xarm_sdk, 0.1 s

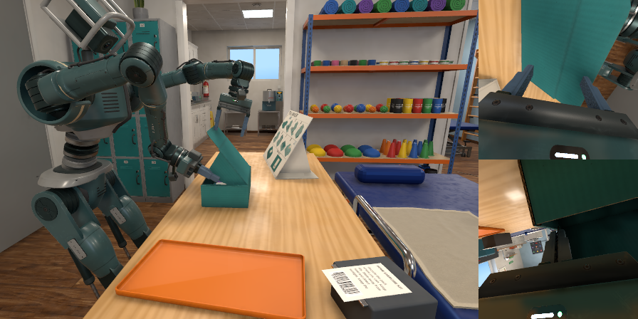R 492 -110 99, 88 -1 -48, 2 100 3, 3. L 521 13 239, -24 0 -97, -97 -1 24, 86. Base. Camera 656 -975 386, -10 96 -25, 100 10 -1
right.set_servo_cartesian([491.5, -110.2, 99.0, 176.4, 61.4, 175.5])
right.set_gripper_position(20)
left.set_servo_cartesian([521.5, 13.3, 239.5, 166.2, -0.1, -89.4])
left.set_gripper_position(661)
base.move(0.0, 0.0, 0.0)

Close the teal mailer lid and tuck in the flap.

right.set_servo_cartesian([491.9, -110.1, 98.5, 176.6, 61.3, 175.6])
right.set_gripper_position(32)
left.set_servo_cartesian([516.5, 15.3, 231.5, 166.3, -0.1, -89.3])
base.move(0.1, 0.0, 0.0)
